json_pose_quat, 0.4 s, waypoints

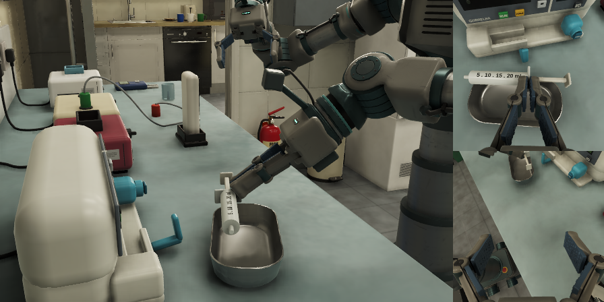R 428 -70 1096, 18 71 -67, 92 -36 -13, 96. L 510 266 978, 77 -12 -63, -15 -99 1, 3. Base. Camera 640 830 1225, -18 -93 -33, -98 18 0
{"right": {"position": [0.428, -0.070, 1.096], "rotation": [0.274, -0.770, -0.494, -0.296], "gripper": 0.096}, "left": {"position": [0.510, 0.266, 0.978], "rotation": [0.038, 0.900, -0.067, 0.430], "gripper": 0.003}, "base": [0.000, 0.000, 0.000]}

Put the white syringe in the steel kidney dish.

{"right": {"position": [0.429, -0.069, 1.096], "rotation": [0.274, -0.770, -0.494, -0.295]}, "left": {"position": [0.486, 0.275, 0.960], "rotation": [0.047, 0.900, -0.086, 0.424], "gripper": 0.000}}
